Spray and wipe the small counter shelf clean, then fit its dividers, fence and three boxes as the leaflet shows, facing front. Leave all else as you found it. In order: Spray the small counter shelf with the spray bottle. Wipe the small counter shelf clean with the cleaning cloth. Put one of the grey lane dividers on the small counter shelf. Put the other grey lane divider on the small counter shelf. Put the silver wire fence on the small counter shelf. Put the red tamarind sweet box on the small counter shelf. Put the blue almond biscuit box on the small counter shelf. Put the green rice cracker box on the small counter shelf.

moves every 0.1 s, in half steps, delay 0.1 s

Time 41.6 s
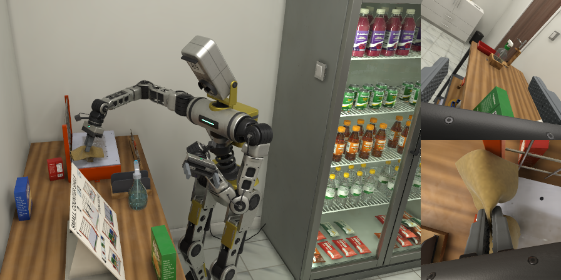C524 R363720680470591472433500574006e423661751 L502681560516506401410460483104e539732610

R497570505
R502552501
R501538498
R501520498
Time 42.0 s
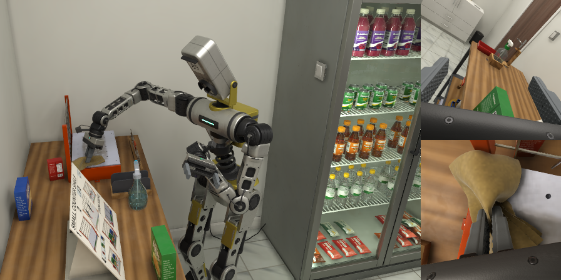C524 R362732680469591472433500574006e422661750 L502681560516506401410460483104e539732610

hold
hold
R492508531500506500500
R483508563500510500500
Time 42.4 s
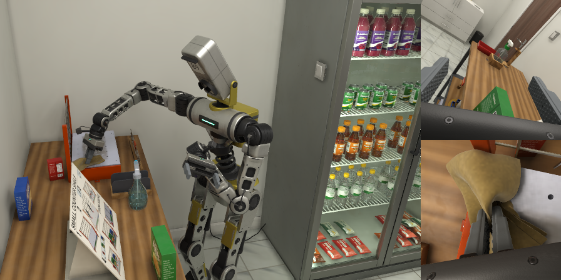C524 R362732681469591472433500574006e422661750 L502681560516506401410460483104e539732610

R477508584499512502500
R474508592499514502500
R473508593499514502500
R473508593501514503500
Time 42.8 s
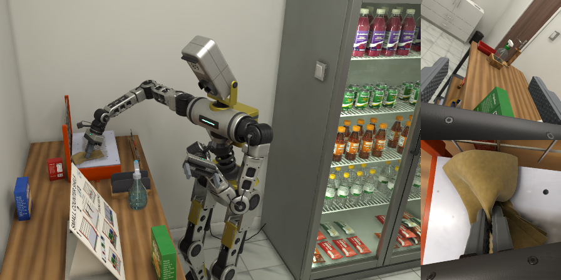C524 R357732698464589473440500580006e428661756 L502681560516506401410460483104e539732610

R473508593501516503500
R473508593499516502500
R474508596499514502500e523504513
R474508596499514502500e518508513 Le494502499
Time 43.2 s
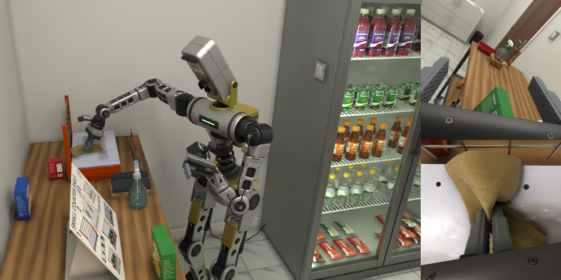C524 R351732717459588476449500586006e434660760 L502681560516506401410460483104e539732610

R473508593499516502500e514504507
R473508593501516503500e505504503
R475508594501514503500
R475508594498514504500
